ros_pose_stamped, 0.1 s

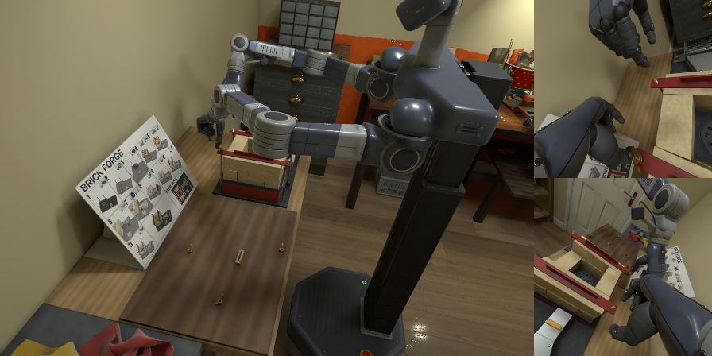R 592 -187 243, -6 0 -100, 0 100 0, 29, tips 15 17 124, 15 77 126, 6 44 74, -10 41 66, -21 39 60. L 628 -37 189, -1 6 -100, -71 70 5, 28, tips 11 -17 124, 15 -77 126, 7 -43 74, -10 -40 66, -21 -39 59. Base. Camera 280 982 832, 12 -80 -59, -98 -20 8
right_pose: {position: {x: 0.5915, y: -0.1870, z: 0.2427}, orientation: {x: -0.001, y: -1.000, z: -0.001, w: 0.029}}
right_gripper: {position: 0.0287}
right_thumb: {thumb_x: 0.0146, thumb_y: 0.0166, thumb_z: 0.1245}
right_index: {index_x: 0.0148, index_y: 0.0771, index_z: 0.1257}
right_middle: {middle_x: 0.0065, middle_y: 0.0435, middle_z: 0.0742}
right_ring: {ring_x: -0.0100, ring_y: 0.0405, ring_z: 0.0661}
right_little: {little_x: -0.0213, little_y: 0.0393, little_z: 0.0598}
left_pose: {position: {x: 0.6279, y: -0.0375, z: 0.1891}, orientation: {x: -0.384, y: 0.923, z: 0.029, w: 0.009}}
left_gripper: {position: 0.0276}
left_thumb: {thumb_x: 0.0110, thumb_y: -0.0174, thumb_z: 0.1242}
left_index: {index_x: 0.0148, index_y: -0.0768, index_z: 0.1256}
left_middle: {middle_x: 0.0066, middle_y: -0.0432, middle_z: 0.0737}
left_ring: {ring_x: -0.0097, ring_y: -0.0404, ring_z: 0.0660}
left_little: {little_x: -0.0211, little_y: -0.0390, little_z: 0.0593}
base: {forward: 0.0000, left: 0.0000, turn_left: 0.000}

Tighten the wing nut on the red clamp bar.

right_pose: {position: {x: 0.5913, y: -0.1876, z: 0.2427}, orientation: {x: -0.001, y: -1.000, z: -0.001, w: 0.029}}
right_gripper: {position: 0.0282}
right_thumb: {thumb_x: 0.0142, thumb_y: 0.0174, thumb_z: 0.1241}
right_index: {index_x: 0.0148, index_y: 0.0770, index_z: 0.1257}
right_middle: {middle_x: 0.0065, middle_y: 0.0435, middle_z: 0.0739}
right_ring: {ring_x: -0.0100, ring_y: 0.0406, ring_z: 0.0661}
right_little: {little_x: -0.0205, little_y: 0.0386, little_z: 0.0591}
left_pose: {position: {x: 0.6211, y: -0.0442, z: 0.1893}, orientation: {x: -0.384, y: 0.923, z: 0.028, w: 0.009}}
left_gripper: {position: 0.0231}
left_thumb: {thumb_x: 0.0170, thumb_y: -0.0224, thumb_z: 0.1242}
left_index: {index_x: 0.0149, index_y: -0.0769, index_z: 0.1256}
left_middle: {middle_x: 0.0066, middle_y: -0.0432, middle_z: 0.0739}
left_little: {little_x: -0.0209, little_y: -0.0390, little_z: 0.0593}
base: {forward: 0.0000, left: -0.0002, turn_left: 0.000}
